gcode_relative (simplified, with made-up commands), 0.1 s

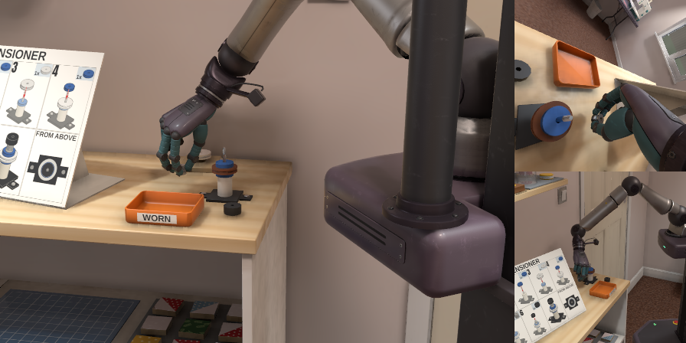R 627 218 854, 23 7 -97, -29 96 0, 12, tips 15 32 124, 23 57 125, 6 61 126, -10 42 59, -21 41 54. Base. Camera -649 593 1266, 88 -37 -30, -39 -92 0

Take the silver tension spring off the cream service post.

G91 G1 X-0.4 Y0.0 Z-6.4 A0.0 B0.0 C0.0 S0.0
M100 (middle) 0.1 -1.2 0.0
